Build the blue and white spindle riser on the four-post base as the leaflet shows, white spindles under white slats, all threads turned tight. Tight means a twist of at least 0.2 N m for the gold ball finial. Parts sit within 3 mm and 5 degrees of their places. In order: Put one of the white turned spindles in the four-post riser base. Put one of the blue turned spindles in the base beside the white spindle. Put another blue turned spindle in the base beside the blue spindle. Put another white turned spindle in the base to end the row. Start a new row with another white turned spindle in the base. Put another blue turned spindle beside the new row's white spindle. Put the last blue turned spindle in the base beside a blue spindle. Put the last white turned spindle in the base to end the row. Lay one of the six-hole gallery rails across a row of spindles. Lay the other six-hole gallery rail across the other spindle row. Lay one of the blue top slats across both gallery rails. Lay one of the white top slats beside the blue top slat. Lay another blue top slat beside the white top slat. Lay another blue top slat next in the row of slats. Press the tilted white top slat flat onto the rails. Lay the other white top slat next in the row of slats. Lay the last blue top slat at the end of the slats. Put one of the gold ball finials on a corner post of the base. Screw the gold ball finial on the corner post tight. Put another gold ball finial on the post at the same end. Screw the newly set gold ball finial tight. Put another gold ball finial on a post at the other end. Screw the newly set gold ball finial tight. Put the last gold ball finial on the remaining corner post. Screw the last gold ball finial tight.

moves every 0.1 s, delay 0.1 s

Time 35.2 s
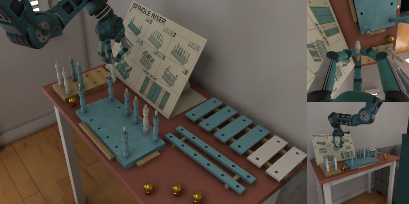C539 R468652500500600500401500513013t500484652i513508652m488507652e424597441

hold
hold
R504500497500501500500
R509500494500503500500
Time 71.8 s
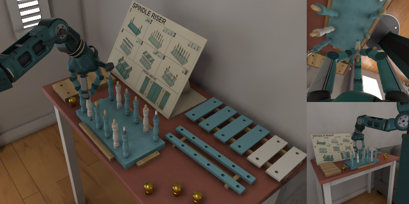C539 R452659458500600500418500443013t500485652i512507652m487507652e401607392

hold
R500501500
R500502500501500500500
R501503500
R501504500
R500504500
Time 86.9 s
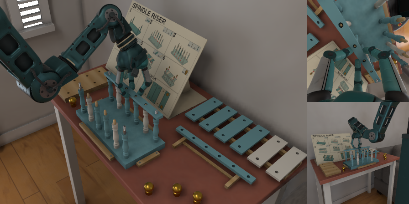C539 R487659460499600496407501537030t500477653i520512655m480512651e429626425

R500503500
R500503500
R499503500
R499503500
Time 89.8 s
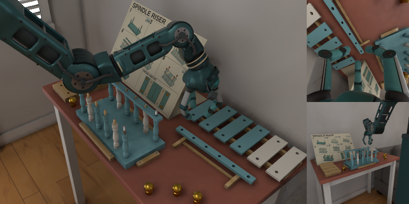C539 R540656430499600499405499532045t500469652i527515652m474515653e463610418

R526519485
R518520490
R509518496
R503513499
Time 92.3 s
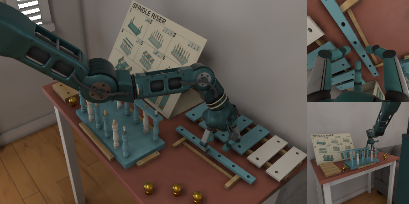C539 R551682424500600500405500530045t500469652i527515652m474515653e470618416

R500512500
R500508500
hold
R500501500
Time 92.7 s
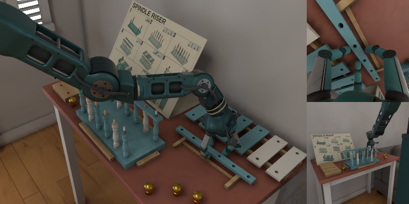C539 R551687424500600500405500530045t500469652i527515652m474515653e470617416

hold
hold
Rt500507500i496498501m505497500
hold
Ri496498501m505497500
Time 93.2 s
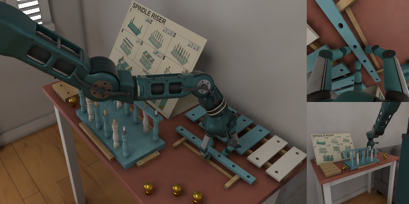C539 R551687424500600500405500530037t500474652i525514653m477513653e470617416

Ri495497501
Ri495497500
Ri494497499
Ri493496498
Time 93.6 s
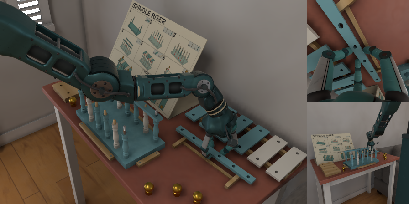C539 R551687424500600500405500530031t500476652i520512654m479512653e470617416

Rm501499499
Rt500502500m502499499
Rm503498499
hold
Rt500502500m504498499
hold
R500496500e500496500
R500489500e500489500
R500481500e500483500
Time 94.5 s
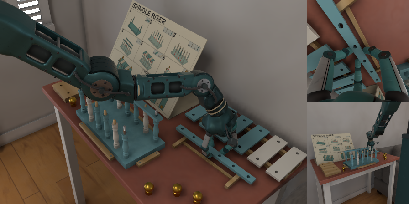C539 R551686424500600500405500530030t500477653i520512654m480512652e470617416

R500476500e499481500
R499476500e499481500
R500477500e499480500
R500479500e500480500
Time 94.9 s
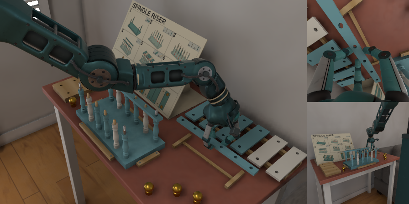C539 R551675424500600500405500530030t500477653i520512654m480512652e470607416

R500480500e500480500
R500480500e500480500
R500481500e500480500
R500481500e500480500
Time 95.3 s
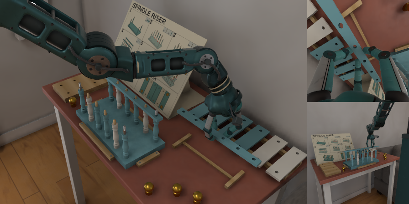C539 R551666424500600500405500530030t500477653i520512654m480512652e470599416

R500480500e500480500
R500483500e501479500
R500490500e501482500
R500497500
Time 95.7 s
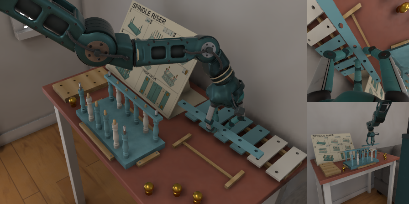C539 R551660424500600500405500530030t500477653i520512654m480512652e470590416

hold
hold
hold
hold
R499494500
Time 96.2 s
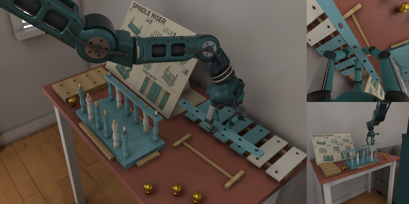C539 R551660424500600500405500530030t500477653i520512654m480512652e471590416

R498489500
R493484502
R486482504
R475482506500501500500
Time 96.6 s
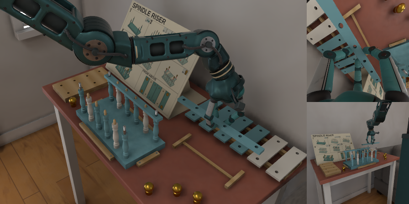C539 R549655424500600500405500530030t500477653i520512654m480512652e466594416

R465484508
R455490510500501501500
R450495512500502501500
R447499512
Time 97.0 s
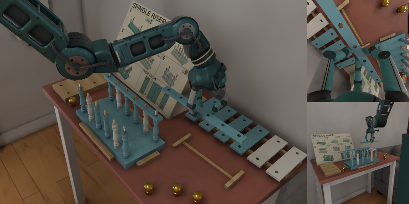C539 R536649427501600500405501532030t500477653i520512654m480512652e456603416

R447499512500501501500
R447499512500501501500
R447499512500502501500
R446499513500502501500
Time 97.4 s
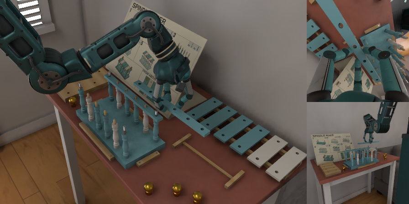C539 R513648432501600500406501534030t500477653i520512654m480512652e438612415

R447499513
R447499512500501501500
R448499512500502501500
R450501512500502501500
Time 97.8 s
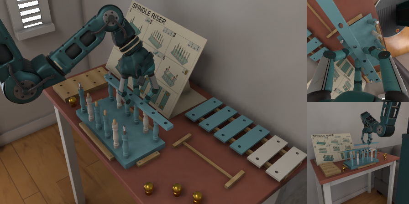C539 R487647438501600500407501536030t500477653i520512654m480512652e418617410

R453504511
R462507509500501501500
R473509507
R484509505500501501500
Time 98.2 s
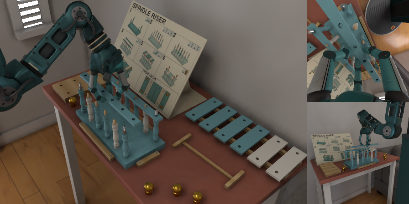C539 R469649442501600500407501538030t500477653i520512654m480512652e410618404

R492508503
R497505501
hold
hold
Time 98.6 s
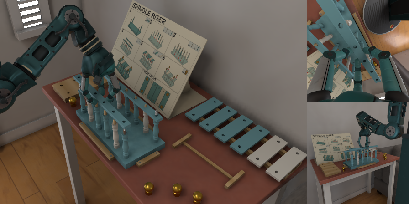C539 R465652443500600500408500538030t500477653i520512654m480512652e409618403

hold
R501501500
R501502500499500500500
R500503500
R500504500499500499500
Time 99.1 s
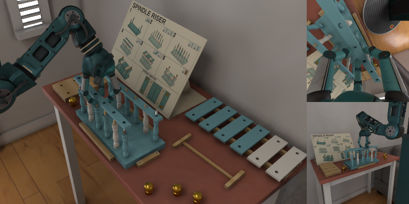C539 R465652443500600499408500538030t500477653i520512654m480512652e409618403

R500504499
R500503500
R500503500
R500503500
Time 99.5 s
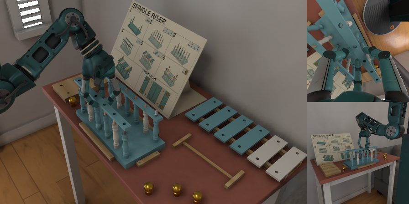C539 R465654443501600499408502538030t500477653i520512654m480512652e408618403

hold
hold
hold
R500501500
R499502500
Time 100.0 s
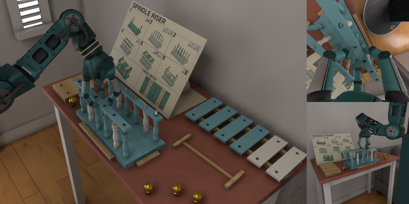C539 R465655443501600499408501538030t500477653i520512654m480512652e408618403

R499503500
R500504500500499500500
R500504500
R500503500
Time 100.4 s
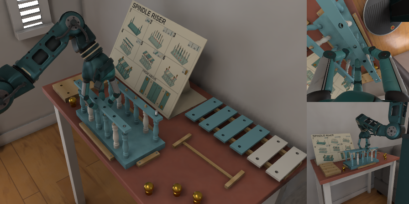C539 R465657443501600499407501537030t500477653i520512654m480512652e407618402

hold
hold
hold
R500501500500500499500
R500502500500501499500
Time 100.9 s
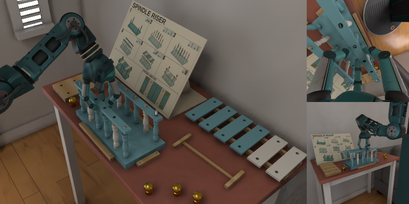C539 R465657443502600499407502537030t500477653i520512654m480512652e407618402

R500502500
R500502500
hold
hold
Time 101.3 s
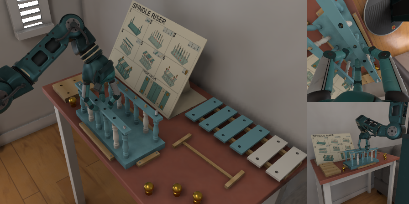C539 R465658443502600499408502538030t500477653i520512654m480512652e407618402

hold
R499501500
hold
R500502500
R500503500
R500504500
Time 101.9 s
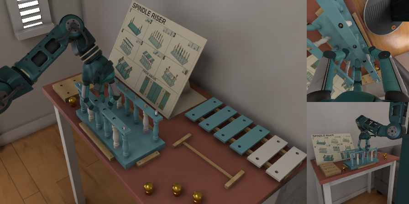C539 R465659443502600499408502538030t500477653i520512654m480512652e407618402

R500503500
R500503500
R500503500
R500503500
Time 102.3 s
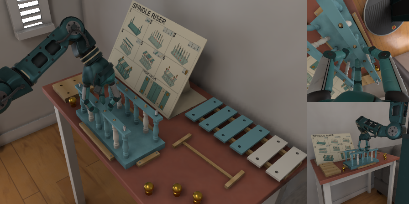C539 R465660443502600499408502538030t500477653i520512654m480512652e407618401

R500502500
hold
hold
Rt500493499i505503500m495503499
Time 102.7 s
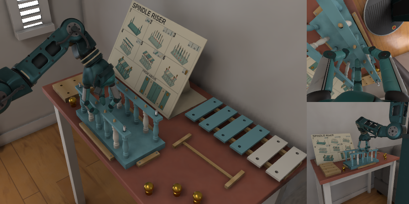C539 R465661443502600499408502538030t500477653i520512654m480512652e407618401

Rt500495499m495503500
Rt500495498m495503499
Rt500495500i503502500m493504501
Rt500498501i501500499m493504501
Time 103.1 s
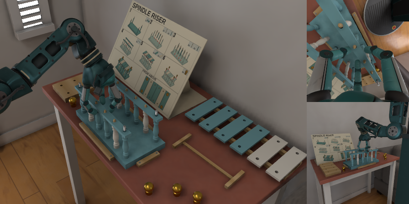C539 R465661443502600499408502538041t500471652i525514654m475514652e407618401

Rt500500501m492505501
Rm493504501
Rm493504500
Rm493504500
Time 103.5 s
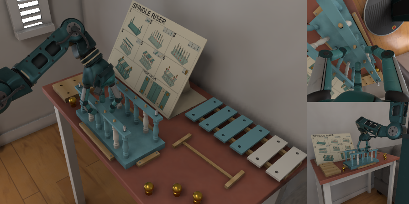C539 R465661443502600499408502538048t500470653i525515653m467519653e407618401

Rm493504500
Rm493504500
hold
hold
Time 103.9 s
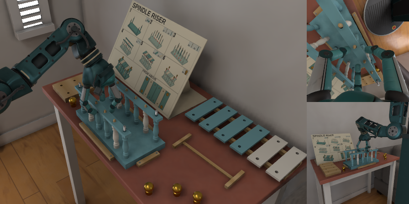C539 R465661443502600499408502538055t500470653i525515653m459524653e407618401

R500496500
R500491500
R503485502500498500500
R506481505501496500500
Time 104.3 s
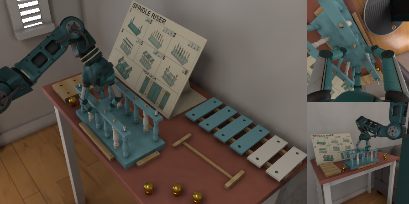C539 R465658443502600499407502538056t500470653i525515653m457525653e407618402

R512481510500494500500
R517483514500492500500
R519489516500491501500
R518495515500491501500
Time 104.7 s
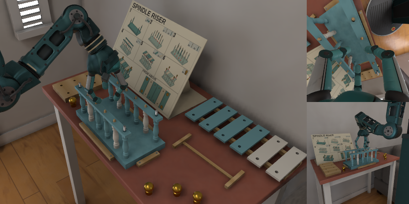C539 R471651448502600500404502529056t500470653i525515653m457525653e413618408

R514497512500493500500
R509498508500495499500
hold
hold
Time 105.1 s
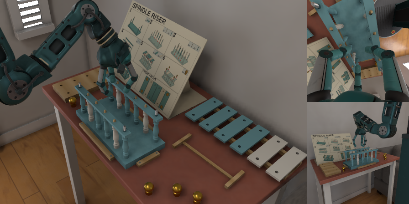C539 R476650453502600499402502519056t500470653i525515653m457525653e416617412

R500500500
hold
B501500499
B509500492
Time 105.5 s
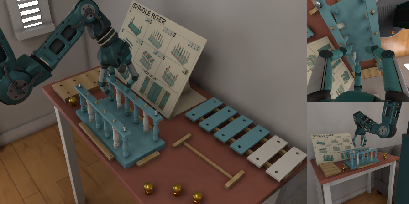C539 R476650453502600500402502519056t500470653i525515653m457525653e416617412

B523500479
B539499466
R506503501500500501500 B550498457
B554498454
